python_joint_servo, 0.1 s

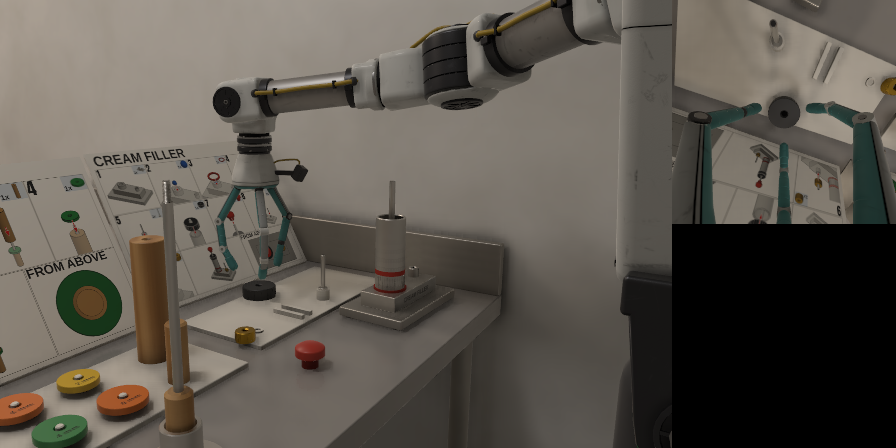R joints 73 35 -78 54 77 -83 -64, 712 -382 65, 0 0 -100, 14 99 0, 77, tips 0 -46 200, 39 22 199, -39 22 200. Torso joints 459. Base. Camera 1 391 371, 56 -80 -22, -82 -57 0
arm.servo_j([1.274, 0.605, -1.354, 0.939, 1.341, -1.457, -1.112])
arm.gripper.move(0.077)
arm.move_thumb(0.000, -0.046, 0.200)
arm.move_index(0.039, 0.022, 0.199)
arm.move_middle(-0.039, 0.022, 0.200)
torso.move(0.459)
base.move(0.000, 0.000, 0.000)

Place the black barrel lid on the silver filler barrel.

arm.servo_j([1.255, 0.587, -1.356, 0.903, 1.337, -1.431, -1.137])
arm.gripper.move(0.078)
